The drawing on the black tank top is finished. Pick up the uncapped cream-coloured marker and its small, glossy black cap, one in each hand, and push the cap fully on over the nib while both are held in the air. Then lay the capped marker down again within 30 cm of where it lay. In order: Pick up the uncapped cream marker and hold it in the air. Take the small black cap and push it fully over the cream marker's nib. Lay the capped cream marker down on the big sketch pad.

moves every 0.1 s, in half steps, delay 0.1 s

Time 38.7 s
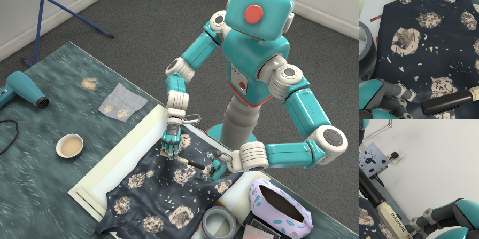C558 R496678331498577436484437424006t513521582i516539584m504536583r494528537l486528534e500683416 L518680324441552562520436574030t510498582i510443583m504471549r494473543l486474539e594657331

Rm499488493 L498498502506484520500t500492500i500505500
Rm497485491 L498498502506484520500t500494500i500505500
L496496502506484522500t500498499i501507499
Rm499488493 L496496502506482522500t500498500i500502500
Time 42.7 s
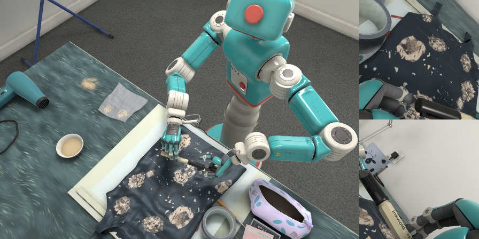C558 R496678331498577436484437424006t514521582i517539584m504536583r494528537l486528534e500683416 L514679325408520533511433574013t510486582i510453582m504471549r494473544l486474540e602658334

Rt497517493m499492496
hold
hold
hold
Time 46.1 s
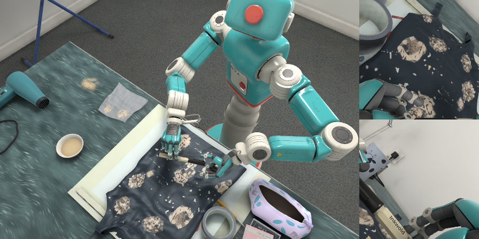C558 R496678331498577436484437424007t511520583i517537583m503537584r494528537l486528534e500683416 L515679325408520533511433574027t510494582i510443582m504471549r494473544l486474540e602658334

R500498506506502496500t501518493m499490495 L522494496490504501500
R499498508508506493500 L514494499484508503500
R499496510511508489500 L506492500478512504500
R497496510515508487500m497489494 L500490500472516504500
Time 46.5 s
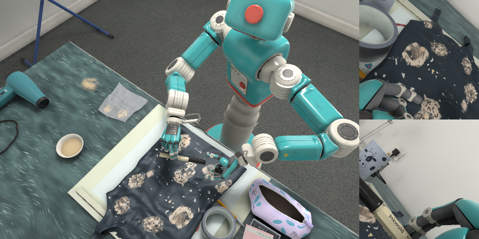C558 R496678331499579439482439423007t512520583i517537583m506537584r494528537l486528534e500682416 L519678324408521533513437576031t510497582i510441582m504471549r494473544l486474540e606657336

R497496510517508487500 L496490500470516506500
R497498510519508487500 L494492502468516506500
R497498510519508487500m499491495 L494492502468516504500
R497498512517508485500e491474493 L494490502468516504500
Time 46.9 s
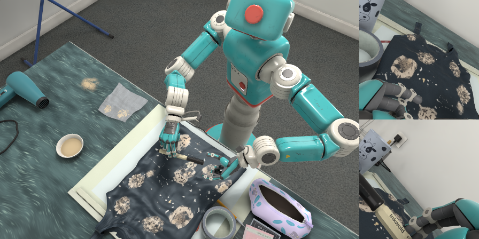C558 R495678333504586449470453417007t512520583i517538583m504536583r494528537l486528534e499679414 L518676323412525539526457586031t510498582i510441582m504471549r494473544l486474540e607657336

R497496512517508485500e488468497 L492490503468516506500
R495496512519508485500e493470492 L492492503468516506500
R497498510519508487500e499476488 L492492503468516506500
R499498510517508487500e499476490 L492492501470516506500
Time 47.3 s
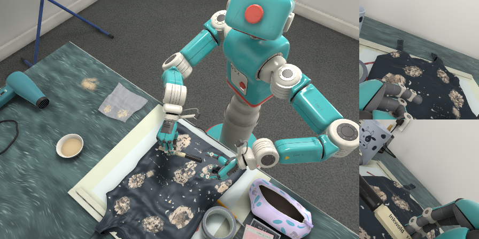C558 R494678335512591461461468414007t512520583i517537583m505537583r494528537l486528534e497674414 L517675323415532543538479590031t510498582i510441582m504471549r494473544l486474540e606657336

R497498510517508487500t501518493m498490494e497472492 L490494503470516504500
R497498510515508487500e496468494 L490494505472514504500
R497498510513506489500e498474494 L486496507476512504500
R499498508509506491500e500480494 L483500511482510503500
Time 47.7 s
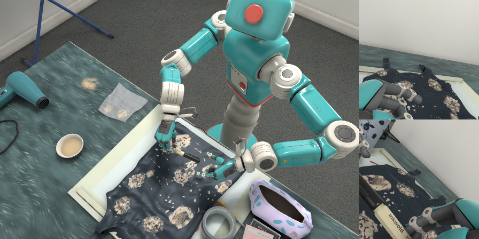C558 R493678337519594472453484413007t513520583i517537583m506536583r494528537l486528534e496668412 L515674323419538545549500587031t510498582i510441582m504471549r494473544l486474540e604658335

R500498506506504496500 L481502515490506503500
L481502517496502500500
R500498504 L485502515
L491502511
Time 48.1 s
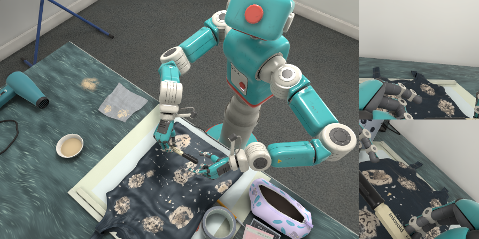C558 R493678337522594476450490414007t513520583i517537583m506536583r494528537l486528534e496666412 L511674325421541546553509584031t510498582i510441582m504471549r494473544l486474540e601659333

hold
hold
L498500506t500496500i500505500
L496500506t500494500i500506500
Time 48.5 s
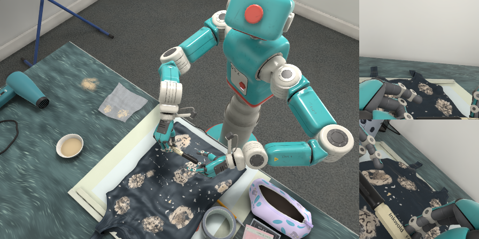C558 R493678337522594476450490414007t513520583i517537583m506536583r494528537l486528534e496666412 L510675326421541546553508584031t510498582i510441582m504471549r494473544l486474540e600659333

L496502506i500506500
L496502506t500495500i500505500
Lt500496500i500504500
Lt500499500i500502500
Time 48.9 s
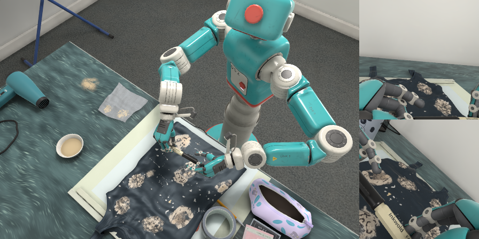C558 R493678337522594476450490414007t513520583i517537583m506536583r494528537l486528534e496666412 L509675326421541546553508584022t510492582i510448583m504471549r494473544l486474540e599660333

Lt500493499i500507499m500500499r500500499l500500499
Lt500496500i500504500
Lt500496500i500504500
Lt500497501i500503501
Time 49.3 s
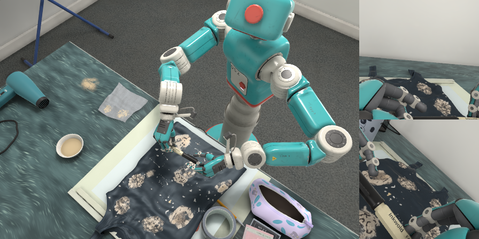C558 R493678337522594476450490414007t513520583i517537583m506536583r494528537l486528534e496666412 L509675326421541546553508584013t510486582i510454582m504471549r494473543l486474539e599660333

Lt500496500i500503500m500500501r500500501l500500501
Lt500496500i500504500
Lt499495500i500505500
hold
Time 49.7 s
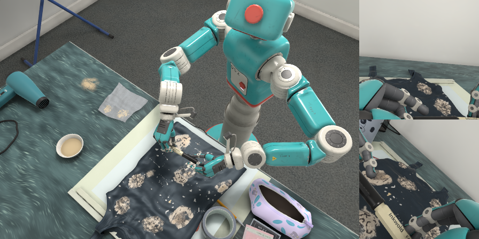C558 R493678337522594476450490414007t513520583i517537583m506536583r494528537l486528534e496666412 L509675326421541546553508584008t510482582i510457583m504471549r494474544l486474539e599660333

Lt500495500i501505500
Lt500499500i500505500
Lt501494498i501506498m500500499r500500499l500500499
Lt501488496i502511495m500500498r500500498l500500498
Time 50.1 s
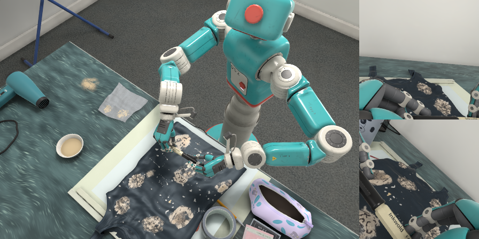C558 R493678337522594476450490414007t513520583i517537583m506536583r494528537l486528534e496666412 L509675326421541546553508584004t510480583i510460584m504471549r494473544l486474540e599660333

Rt500519492i498493497m497492496 Ll501500498
L500500506t501487496i502511496m500500498r500500498
L498500506m500500498r500500498l501500498
Ri498491497m501494498 L495500508m500500498
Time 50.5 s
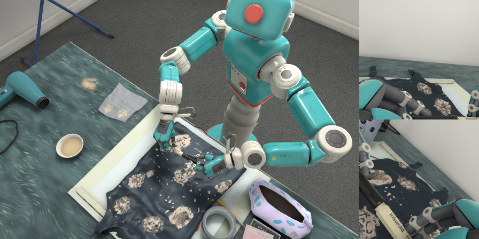C558 R493678337522594476450490414007t513521582i517538583m503536583r494528537l486528534e496666412 L509675327421541546553508584002t510479582i511462583m504471547r494473542l486474538e599660333

L495500508i501512495m500500498r500500498
L497500508
Rm500492496 Lt502489496m500500498r500500498l500500498
hold
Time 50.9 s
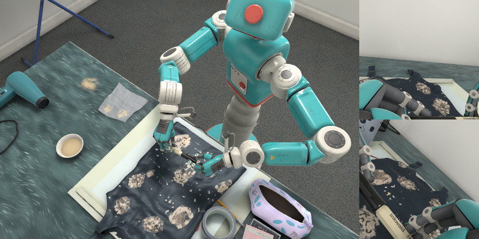C558 R493678337522595476450490414007t512521582i518538584m504537584r494528537l486528534e496666412 L508675327421541545553508585001t509478582i510462583m504471545r494474540l487474536e598660332

hold
R504498502t502527486i495486494m499487492 Lt503488496i502511496m500500498r499499499l500499499
R506496502t505536474i493480489m499481487
R508496499t505537473i494479488m499481486
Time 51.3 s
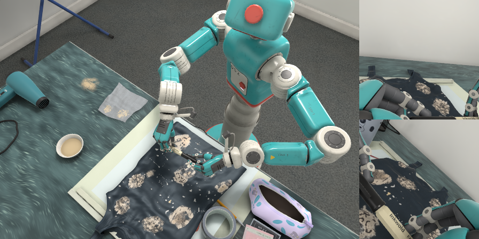C558 R493678337522595476450490414006t512521582i517538584m504537583r494528537l486528534e496666412 L508675327421541545553508585002t509478582i510462583m504471543r494473538l486474534e598660332

R510496499i495478487
R512496497i494479488m499481487e502486494
R514496497t506537472e502484494
R512496497e504488494 L496500506
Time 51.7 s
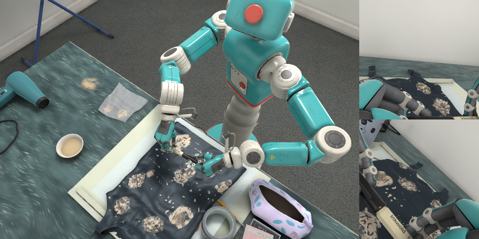C558 R494678337522595476450490414005t512521582i516537583m503536583r494528537l486528534e496664412 L508675327421541545553508585001t509478582i510462583m504471542r493473538l486473534e599660333

R514496497e504488494
R514496497
R514496499
R514496499
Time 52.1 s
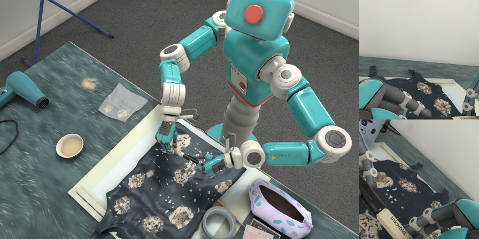C558 R494677336522595476450490414005t511521582i516537583m504536583r494528537l486528534e496662412 L508675327421541545553508585002t509478582i510462583m505471541r493473538l486473534e599660333

hold
hold
hold
R512498499t508538470i494479488
R514496497e505490492
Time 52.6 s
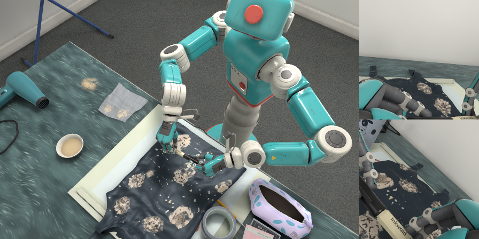C558 R495677336522595476450490414005t510521582i516537583m504536583r494528537l486528534e496662411 L509675327421541545553508585002t509479582i511462583m505471540r493473538l486473534e599660333

R516496497e504484494
R516496497e505488492
R514496499t508537471i494478486m499480485e506494494
hold
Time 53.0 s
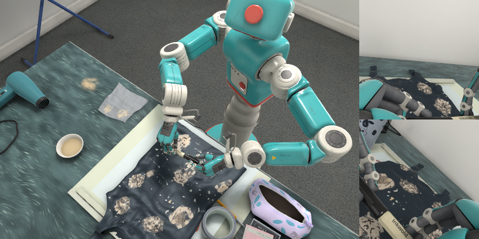C558 R496677335522595476449490414005t508521582i516537583m504537583r494528537l486528534e496660412 L509675327421541545552508585002t509479582i511463583m505471540r493473538l486473534e599660333

hold
hold
R508498503t508535477i495481489m499482488
R504498506t508532481i496483491m499484490
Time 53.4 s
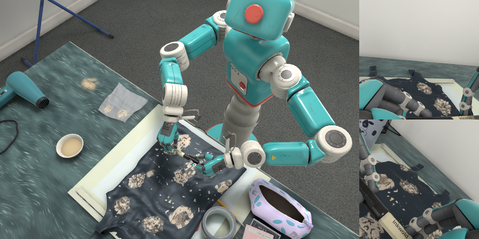C558 R496677335522595476449490414005t507521582i516537583m503536583r494528537l486528534e496660412 L509675327421541545553508585002t510479582i511463583m505471540r493473538l486473534e599660333

R499500508t507530484i496484492m499486491
R497500510t506528486i497485493m499487492
R497500510t505527487i497486494m499487493
R497500508t504526488m499488494
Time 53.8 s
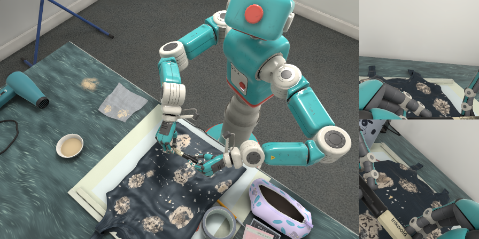C558 R494677336522594476450490414006t509521582i516537583m505536583r494528537l486528534e495660413 L508675327421541545553508584002t509479582i511462583m504471541r493473538l486473534e599660332

R498500506t503525488
R498500506t503524489i499486494m500488493 Lt501488497m500499500r500499499l500499500
hold
hold
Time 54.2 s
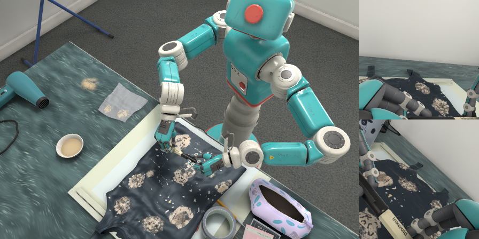C558 R494678337522594476450490414006t509521582i514538584m502537584r494528537l486528534e494661413 L508675327421541546553508584002t510479582i511462583m504471542r493473538l486473534e598660332

Rt502523490
hold
Rt501522490i500487494m500489493 Lt501491497i501509497
Rt500521491i500488495m500490494 Lt500497499i500503499
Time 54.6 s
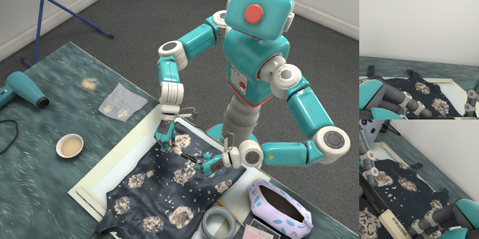C558 R494678337522594476450490414006t509521582i513538583m503536583r494528537l486528534e494661413 L507675327421541546553508584002t509478583i511462583m504470542r493472537l486472534e598660332

Ri501488495 Lt500501500i500499500
Rt500520492m499491495 Lt500503500i500497500
Rt500519492i501489495 Lt501505500i500495500
Rt499519492i499491496 Lt501511499i500488500m500501502r500500502l500501502
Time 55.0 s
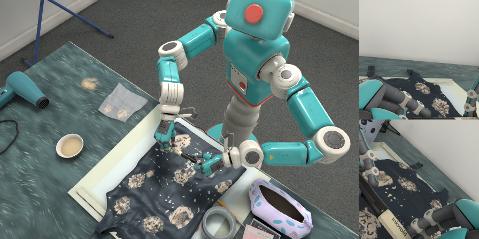C558 R494678337522594476450490414007t508520582i515538583m502536583r494528537l486528534e494661413 L508675327421541546553508584005t509481583i510460583m505470542r493472537l486472534e598660332

Ri498492497m500491496 Lt501510499r500501502
Rt499519493i498493498 Lt501508499m500501505r500501505l500501503
Lt500503499m500501505r500500503
Lt500498500m500500504l501501502
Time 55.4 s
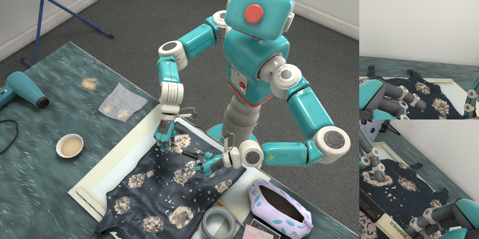C558 R494678337522594476450490414007t506521582i516537583m502538584r494528537l486528534e494661413 L508675327421541546553508584022t510493582i510449583m505471544r493473540l486473536e598660332

Rt503518493m502489494 Lr500500501l501501502
L506498502t500496501m500499501r500500501
L512496497r500500501l500500501
R500504506502496502500 L523492488t500496500r500500501l500500501
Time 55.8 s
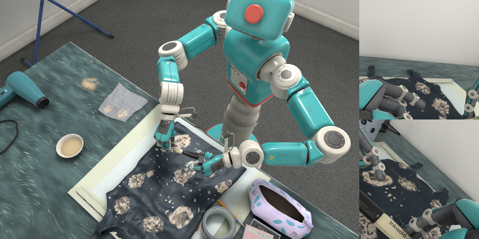C558 R493678337522594476450490414007t507521582i516537584m507537584r494528537l486528534e494661414 L508675327421541546553508584022t510492582i510448583m505471548r493473542l486474538e599660332

R499512508502492504500 L535486479
R495524510504488506500 L542478471
R491536515509482509500 L546472468r500501501
R489546517511476513500t506517494m496487493 L546466468t499500500
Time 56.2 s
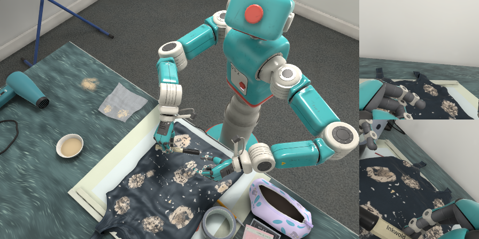C558 R493681338521595479455491411006t505521582i516536583m507538584r494528537l486528534e494662414 L515673322421541545553508585019t510489582i510448583m505471549r493473543l486474539e604658335

R489554517511474513500 L546462468t500501500
R491550515509478511500t509517494i499496498m496486492 L536468475t500501500
R495544512507486508500 L525478484
R499534508504492506500 L514486495
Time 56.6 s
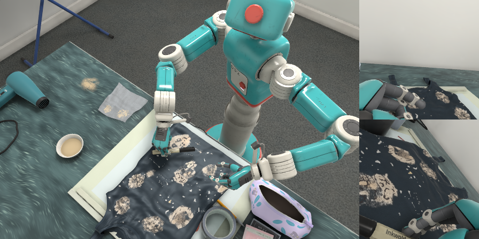C558 R490692341515598490471494404006t505521582i516536583m507538584r494528537l486528534e494666415 L524666315421541545553508585019t510489582i510448583m505471549r493474544l486474539e609656338

R500524506t506518493i498493497m498487493
R500512504
R500506504t503518493m499490494
Rt502519493i498491497m501492496
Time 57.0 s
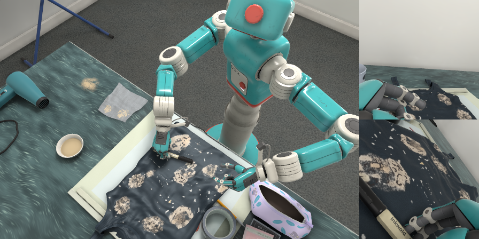C558 R490697341513599492475496403007t510520582i517538583m503536583r494528537l486528534e495668415 L525664314421541546553508584019t510489582i510448583m504471549r493474544l486474539e610656338

Ri497489496m501492496
R502498504 L500498502
hold
hold
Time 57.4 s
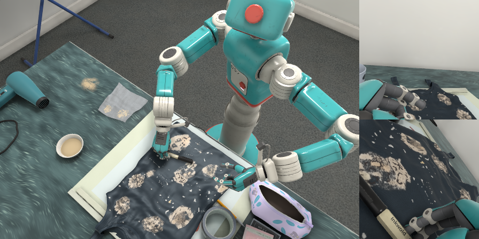C558 R490698341513599492475496403007t510520582i516537583m502537583r494528537l486528534e495669415 L525664313421541546553508584019t510489582i510448583m504471549r493474544l486474539e610656338

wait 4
Rt502519493m501491495
Rt502516495i499492497m501493496r499500500
Rt501506498i500501499m501501499r500498502l501499502
Rt501497499i500508499m501509499r500500504l501499504
Rt501494500i500510500m501510500r500499505l500499503
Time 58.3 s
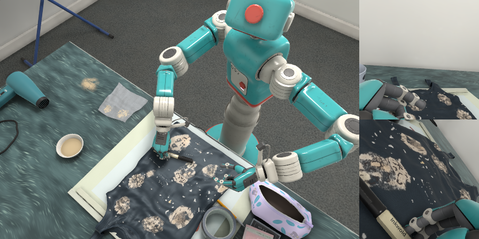C558 R490698341513599492475496403008t509520582i516538583m503537583r493527538l486527534e495669415 L525664313421541546553508584019t510489582i510448583m505471549r493474544l486474539e610656338

Rt501493500i500509500m501509500r500500504
Rt500496500i500504500m501504500r500499502l500500501
Rr500500501l500500501
Ri500499500r500500501
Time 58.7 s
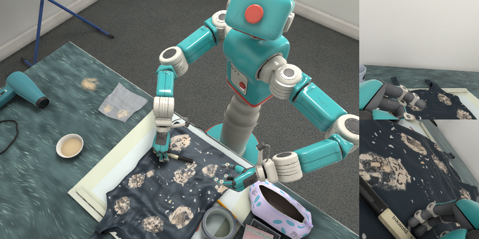C558 R490698341513599492475496403024t510514582i516548583m504548583r494526543l486526538e495669415 L525664313421541546553508584019t510489582i510448583m505471549r493474544l486474539e610656338

R502496504l500499501
R502492504
R502480506
R503468508
R503456516
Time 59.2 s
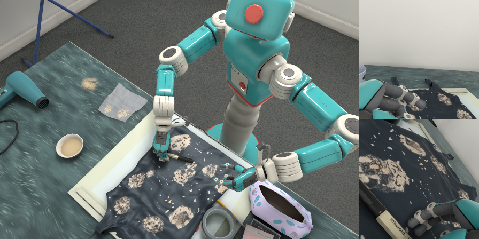C558 R490696342513599492475496403023t510514582i516547583m504548582r494526544l486525539e494668415 L525664313421541546553508584019t510489582i510448583m505471549r493474544l486474539e610656338

R506444526
R507434538
R508428548t500498500i500503500m500503500
R510430547t500488500i500512500m500512500
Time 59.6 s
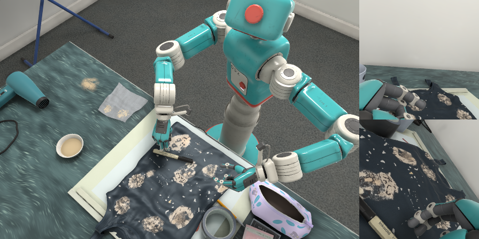C558 R491685346513599492475496403023t510514582i516547583m504548582r494526544l486525539e491663419 L525664313421541546553508584019t510489582i510448583m505471549r493474544l486474539e610656338

R509438543
R509454533
R504472522
R503486510
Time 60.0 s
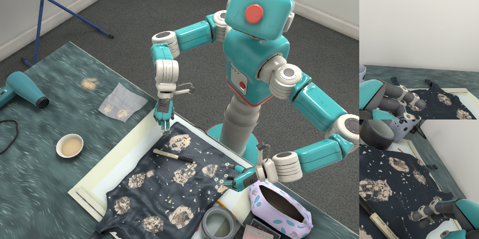C558 R492672354513599492475496403045t510503582i516559583m504559583r494526544l486525539e488658424 L525664313421541546553508584019t510489582i510448583m505471549r493474544l486474539e610656338

hold
hold
R500500504
hold
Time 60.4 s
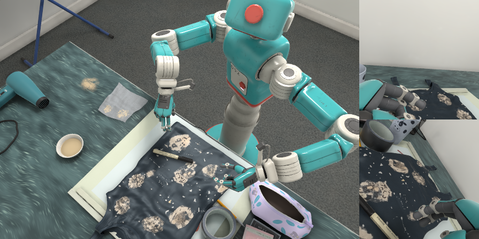C558 R493670355513599492475496403047t510502582i516559583m504560582r494526544l486525539e488657424 L525664313421541546553508584019t510489582i510448583m505471549r493474544l486474539e610656338

hold
hold
hold
hold
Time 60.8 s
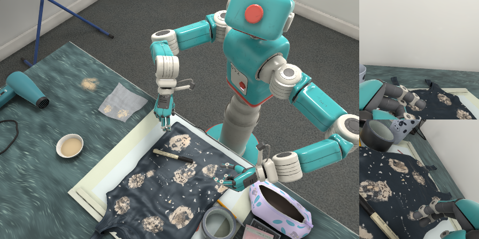C558 R492670355513599492475496403047t510502582i516559583m504560582r494526544l486525539e488657425 L525664313421541546553508584019t510489582i510448583m504471549r493474544l486474539e610656338

hold
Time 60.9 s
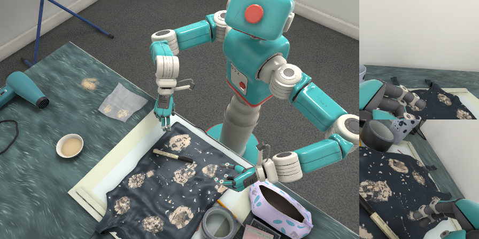C558 R492670355513599492475496403047t510502582i516559583m504560582r494526544l486525539e488657425 L525664313421541546553508584019t510489582i510448583m505471549r493474544l486474539e610656338

hold
hold
hold
hold
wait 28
done
